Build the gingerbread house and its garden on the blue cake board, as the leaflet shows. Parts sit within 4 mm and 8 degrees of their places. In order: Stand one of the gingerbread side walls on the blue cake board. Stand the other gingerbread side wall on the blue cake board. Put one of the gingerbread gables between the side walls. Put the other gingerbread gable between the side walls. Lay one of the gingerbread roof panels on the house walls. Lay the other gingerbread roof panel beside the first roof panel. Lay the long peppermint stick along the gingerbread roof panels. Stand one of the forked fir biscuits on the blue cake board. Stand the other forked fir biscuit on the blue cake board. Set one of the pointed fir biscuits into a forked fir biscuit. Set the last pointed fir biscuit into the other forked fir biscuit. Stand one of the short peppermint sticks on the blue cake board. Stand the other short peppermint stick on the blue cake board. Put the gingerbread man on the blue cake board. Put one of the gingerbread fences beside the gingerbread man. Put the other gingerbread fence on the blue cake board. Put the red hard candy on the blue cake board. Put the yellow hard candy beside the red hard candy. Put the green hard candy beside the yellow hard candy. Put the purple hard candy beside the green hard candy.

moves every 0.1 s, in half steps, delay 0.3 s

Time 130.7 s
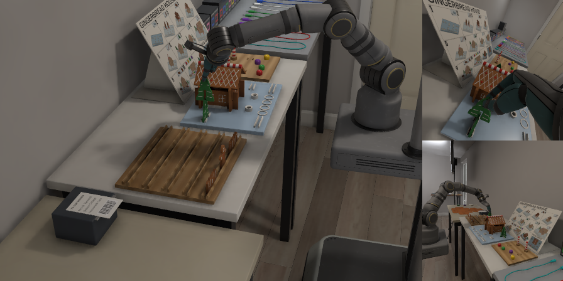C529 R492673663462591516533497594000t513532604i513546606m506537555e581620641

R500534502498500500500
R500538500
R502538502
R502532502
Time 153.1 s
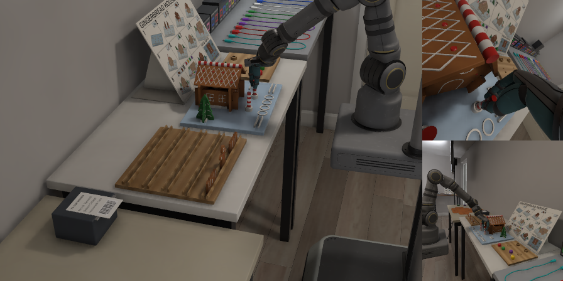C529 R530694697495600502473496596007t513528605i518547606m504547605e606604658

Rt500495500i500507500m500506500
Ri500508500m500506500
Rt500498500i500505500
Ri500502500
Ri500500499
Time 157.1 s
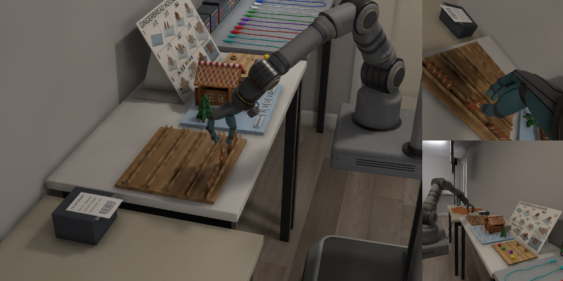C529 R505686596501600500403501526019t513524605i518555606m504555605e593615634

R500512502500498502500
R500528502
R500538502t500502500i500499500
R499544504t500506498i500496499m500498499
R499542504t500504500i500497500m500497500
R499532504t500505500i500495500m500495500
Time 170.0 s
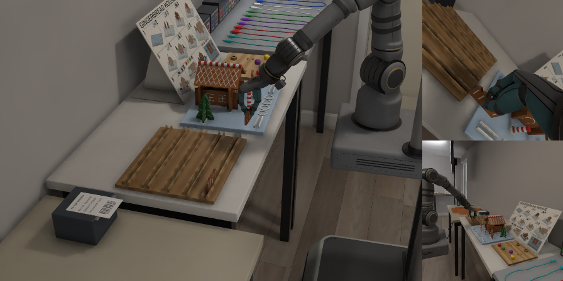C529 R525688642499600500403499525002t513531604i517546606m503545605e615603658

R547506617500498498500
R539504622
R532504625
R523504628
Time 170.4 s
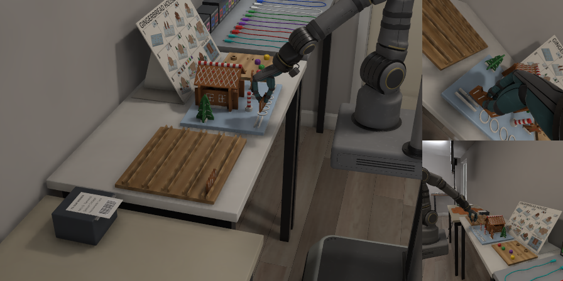C529 R536689661499600500403500524002t513531604i518546605m503545605e628603667

R519506627502498500500e522518548
R515504618
R515506606
R513508593
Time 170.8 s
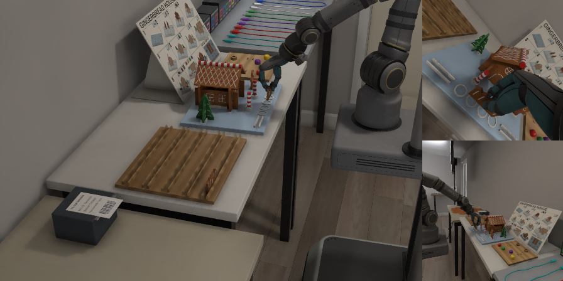C529 R542690683500600499403500523002t512530604i518545605m503545605e636606674

R511510581500500498500
R510514573
R508516564
R504522547
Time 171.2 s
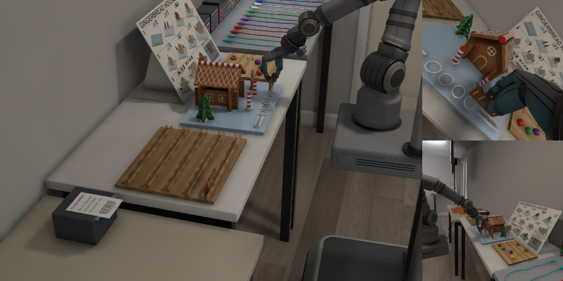C529 R544691701499600500402499522002t512530604i518545605m503545605e639609682

R502522527
R500516510
hold
hold
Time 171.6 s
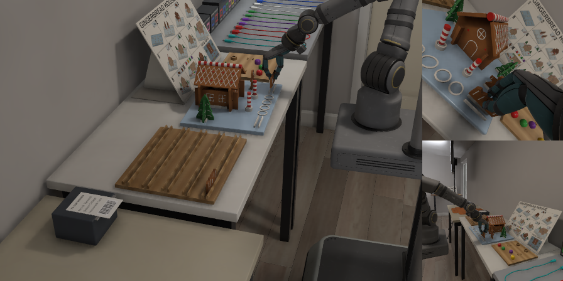C529 R546694712500600499402500522002t512530604i518545605m503545605e639612689

hold
R498504498500498500500
R496510497t501507498
R496516497500498498500
R498518500
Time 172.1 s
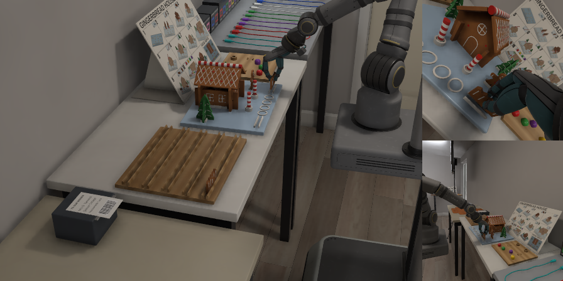C529 R546696712500600500402500522002t512530604i518545605m503545605e638612689

R498516500
R500514502
R500510502
hold
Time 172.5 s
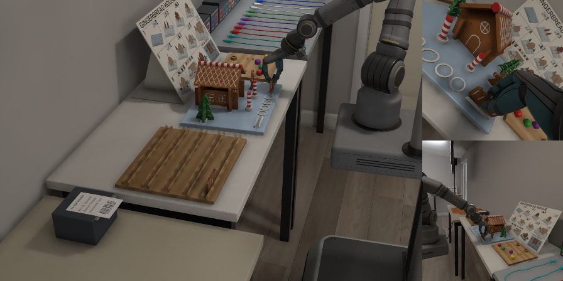C529 R546698712501600500402501521002t513530605i518545605m503545605e637612690

hold
R498500500
hold
Rt500506499i500497499m500498500
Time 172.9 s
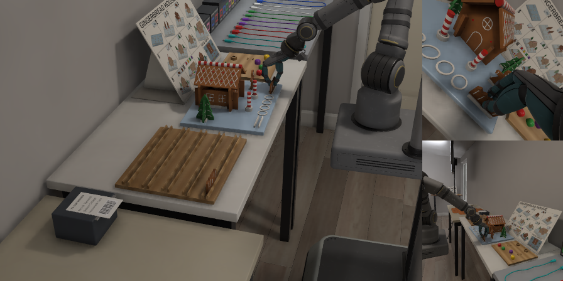C529 R546700712501600500402501521002t513530605i518545605m503545605e635612690

Rt500502500i500499500m500499500
Rt500499500i500501500m500501500
Rt500499500i500501500
Rt500498500i500502500m500502500
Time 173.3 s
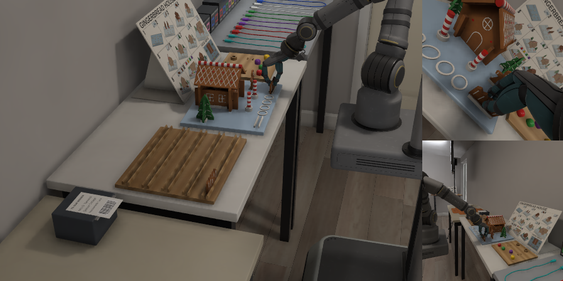C529 R546700712501600500402501521003t513530605i518546606m503545606e635612690

Rt500498500i500503500m500503500
Rt500496500i500504500m500504500
Rt500498500i500504500m500505500
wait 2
R500498500i500502500m500502500
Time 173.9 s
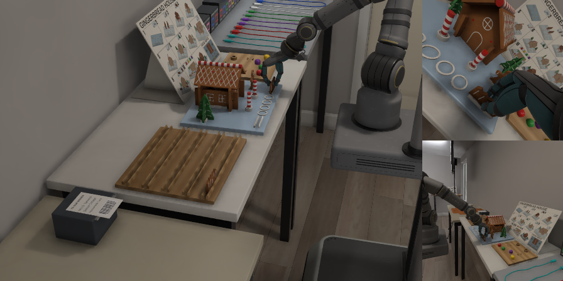C529 R546700712501600500402501521011t512526605i518550605m503549605e635612690

R500490500t500498500i500504500m501503500
R500478500i500503500
R497458495
R495442483m500501500
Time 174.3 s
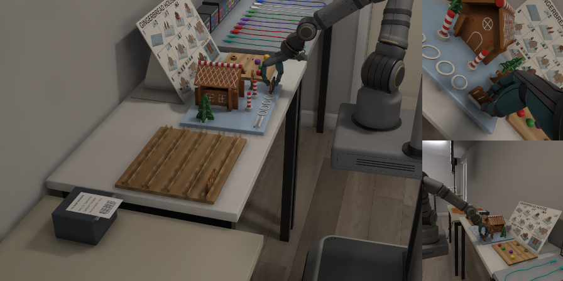C529 R546700712501600500402501521014t512526605i518552605m503553605e635612690

R488442449e523492473
R484454414
R478472387
R476484376500502500500
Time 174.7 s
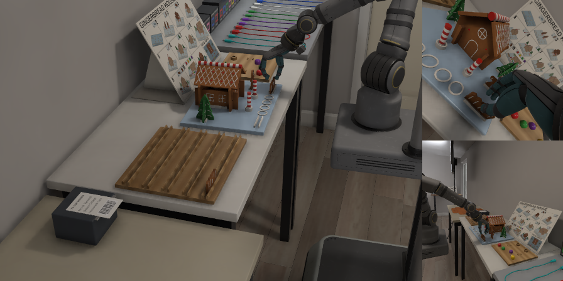C529 R545692710501600500402501521018t512524605i518555605m504555606e638612689

R475490372
R473494372
R473496372
R475500372498500502500
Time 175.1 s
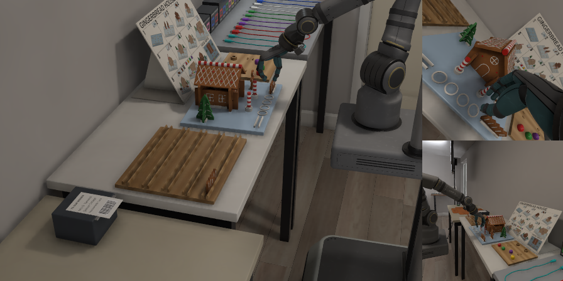C529 R542687691501600501402501522018t512524605i518555605m504555606e639608680

R475502372e463488467
R473502372
R468502373
R466502373498502500500
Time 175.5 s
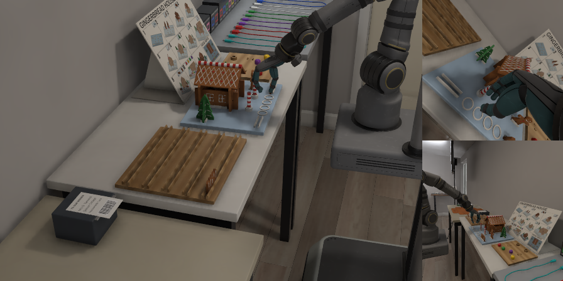C529 R537687669501600501403500522018t512524605i518555605m504555606e634605671

R462502374
R458500375
R453500379
R451502380500500502500
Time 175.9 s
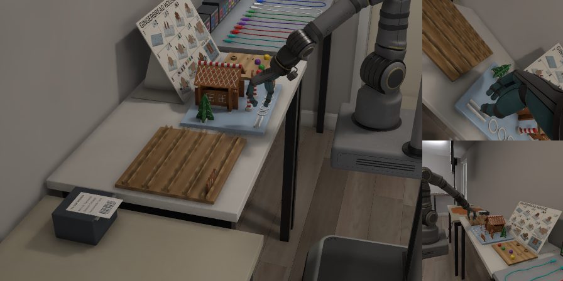C529 R532687646501600500403501523018t512524605i518555605m504555606e625603665

R449502382
R444502383500502502500
R442502385
R442502385
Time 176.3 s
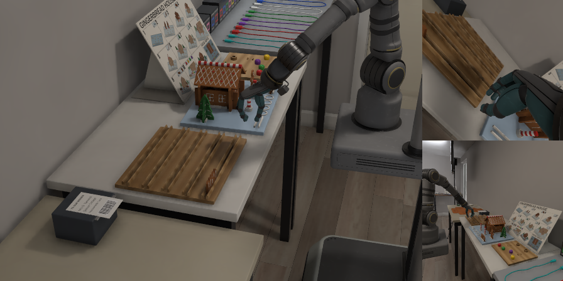C529 R524687624501600500403501524018t512524605i518555605m504555606e612603655

R444504387
R445504392
R451504403
R456504414
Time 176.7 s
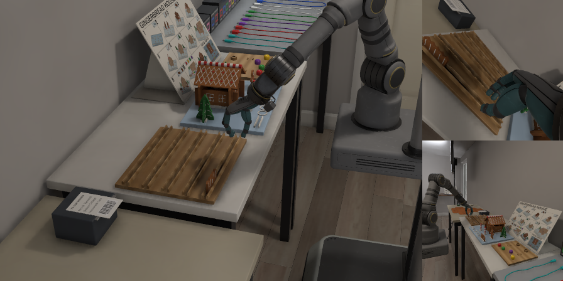C529 R514688604501600501403500525018t512524605i518555605m504555606e599608644

R460504422498502502500
R461506427
R463510429
R466514436
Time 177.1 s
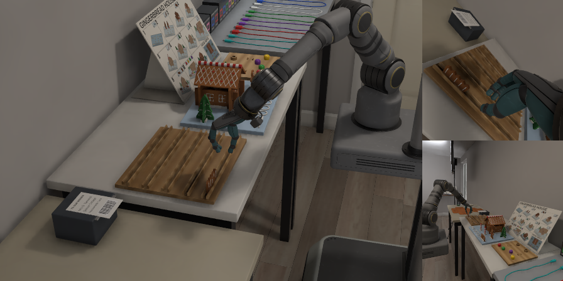C529 R505689586501600501403500525018t512524605i518555605m504555606e589618633

R475518453
R486520475
R495514493
hold
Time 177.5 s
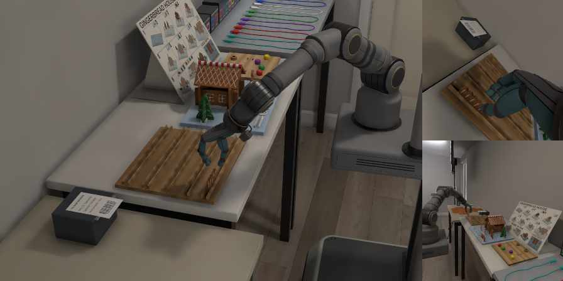C529 R499691574500600500403500526018t512524605i518555605m504555606e582630624

R500500502500500500500
R500498502
hold
hold
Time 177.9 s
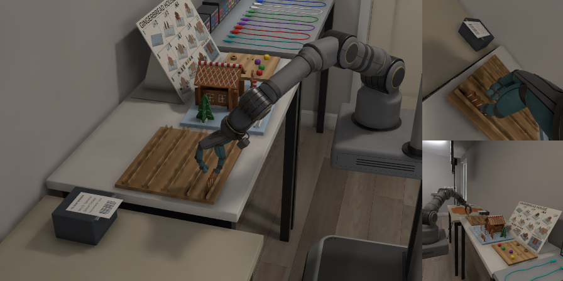C529 R498694572500600500403500526018t512524605i518555605m504555606e580634622

R499504504
R497512504t500502500i500499500m500499500
R497524504i500498500m500498500
R497530504t500504500i500497500m500497500
R499530504t500507500i500495500m500494500
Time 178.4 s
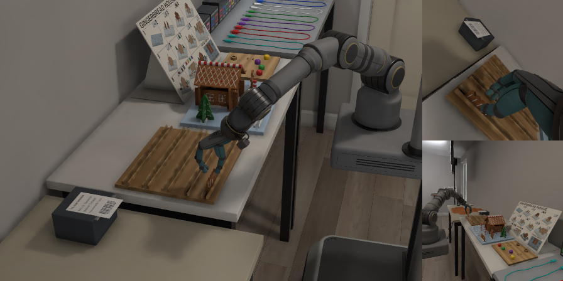C529 R498694572500600500403500526018t512524605i518555605m504555606e580635622

R500522502i500495500m500494500
R500512502t500507500i500494500m500494500
R500504502t500506500i500494500m500494500
Rt500501500m500498500
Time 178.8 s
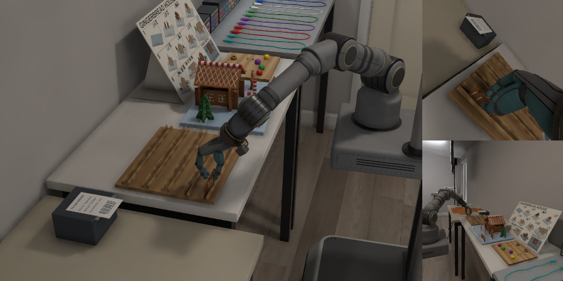C529 R497699572500600500403500526009t512529605i518551606m504551606e579636621

Rt501506497i499497498m500498498
Rt501510496i499496498m500498498
hold
R500490502
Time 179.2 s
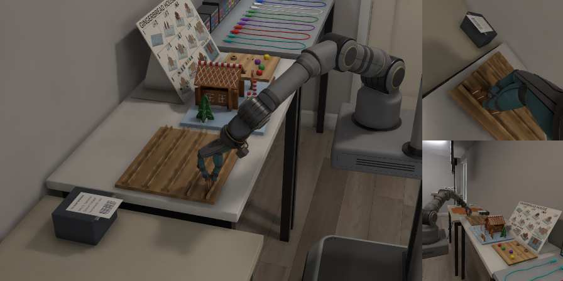C529 R497700572500600500403500526003t512531606i518547606m504547606e579636621

R501480504i500495498
R504466513
R512462528
R523464559
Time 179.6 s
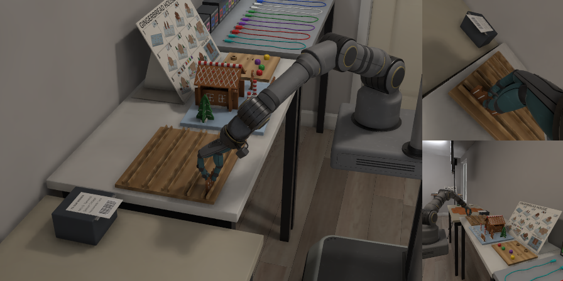C529 R497700572500600500403500526002t513533605i517548606m503547605e579636621

R534474587500498500500
R544484611
R549490618500498500500
R551492622
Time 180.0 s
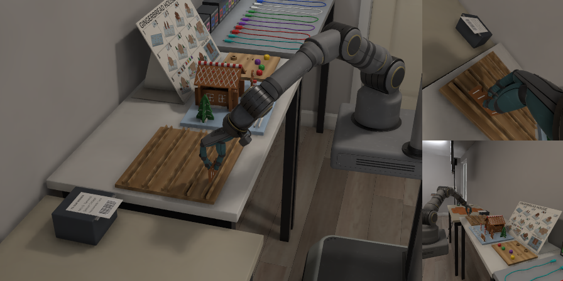C529 R500694578500600500403500526002t513533605i518547605m503547605e582630624

R549494622500498498500
R550496624500498498500
R548498624
R550498624
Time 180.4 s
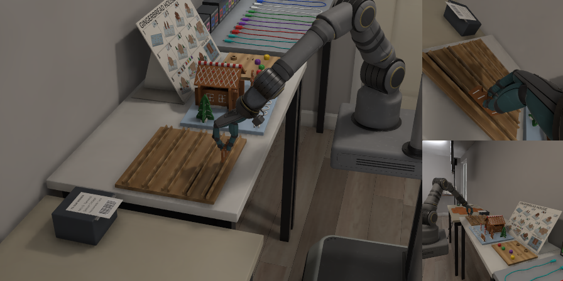C529 R508692598499600500403499524002t513533605i518547605m503547605e591615636

R549498622500498498500
R547498617
R544498611
R539500598
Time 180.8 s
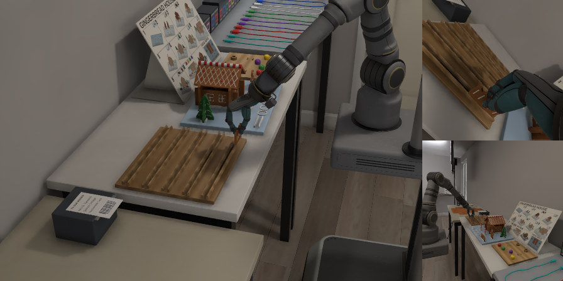C529 R517691619499600499403500523002t513533605i518547605m503547605e602607648

R533502584502498500500
R530504574
R529504572
R527508567500500498500
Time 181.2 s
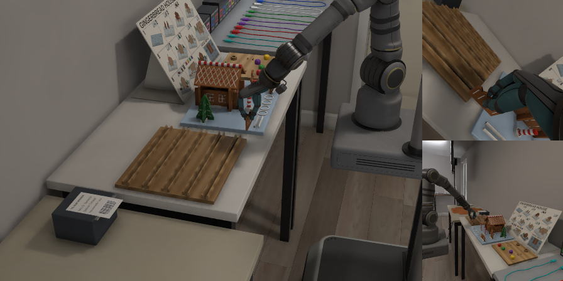C529 R525691638500600499403500522002t513533605i518547605m503547605e613603657

R524512565500500498500
R517518545
R510520528
hold
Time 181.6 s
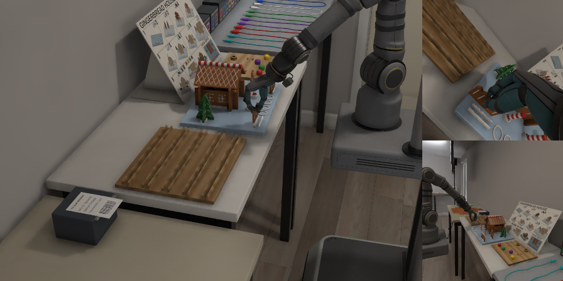C529 R530692650500600500402500521002t513533605i518547605m503547605e620602661

hold
hold
R500500500
hold
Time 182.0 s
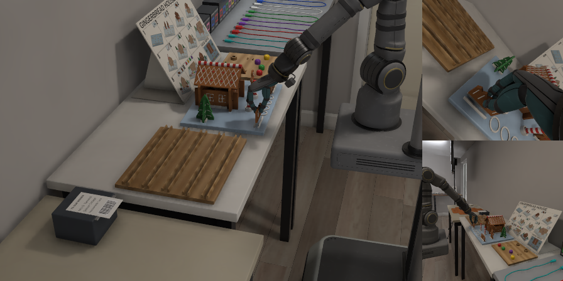C529 R532695655500600500402500521002t513533605i518547605m503547605e621602662

hold
R500504502502500502500
R500510500
R500514500502498502500t500508497
R500516500
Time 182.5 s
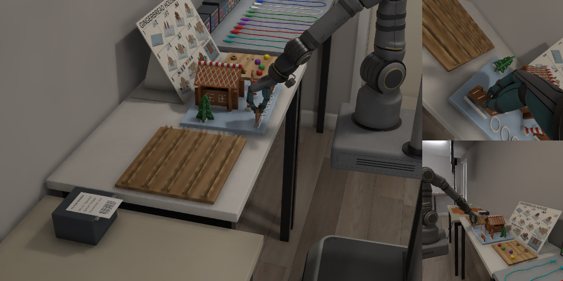C529 R532695655500600500402500521002t513533605i518547605m503547605e621602662

R500516500
R500516500
R500510500
hold
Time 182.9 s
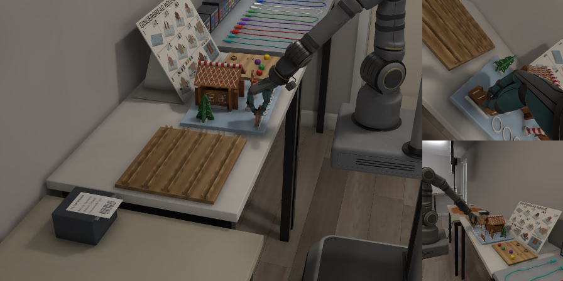C529 R532697655499600501402499521002t512533605i518547605m503547605e620602661

hold
R500500502
hold
Rt500506499i500496499
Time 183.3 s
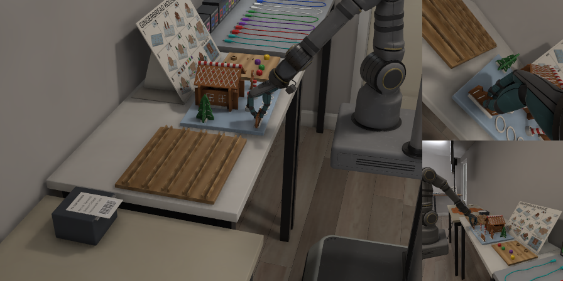C529 R532699654499600501402499520002t512533604i518547605m503547605e618602661

Rt500502500i500499500m500499500
Rt500499500i500501500m500501500
Ri500501500m500502500
Rt500498500i500502500m500502500
Rt500498500i500503500m500503500
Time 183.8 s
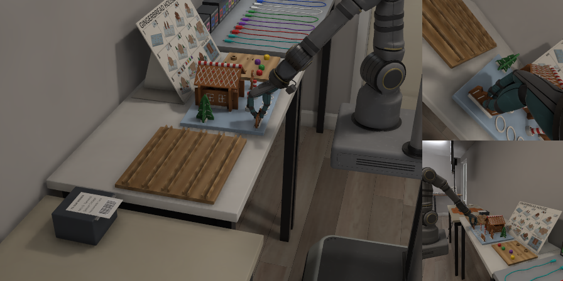C529 R532699655499600501402499520003t512532605i518548606m503547606e618602661

Rt500496500i500504500m500504500
Ri500502500m500503500
Rm500501500
hold
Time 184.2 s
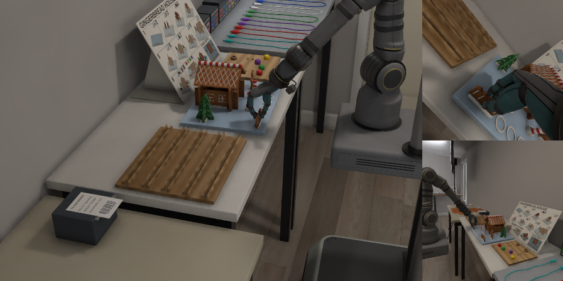C529 R532699655499600501402499520007t512530605i518550606m503550606e618602661

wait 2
R500498502t501498500i500501500m500501500
R498490502t501496500i500503500m500503500
R499476504t500499500i500501500m500501500
R501454508t500494500i500506500m500506500
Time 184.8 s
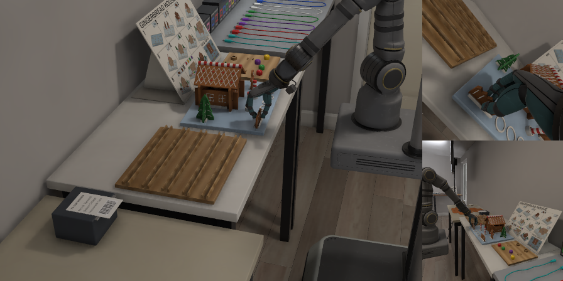C529 R532699655499600501402499520013t512527605i518552606m503552606e618602661

R505436521t500492500i500508500m500508500
R514434553500496500500e563508545
R524444589500494500500
R533462617500490500500
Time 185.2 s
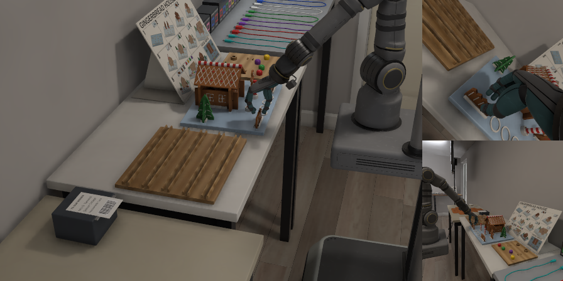C529 R532695655499600501402498520021t513523605i518556606m503556606e621602662

R536476628500490498500
R535486631500490498500
R533492633500490498500
R524494636500490498500e535534573
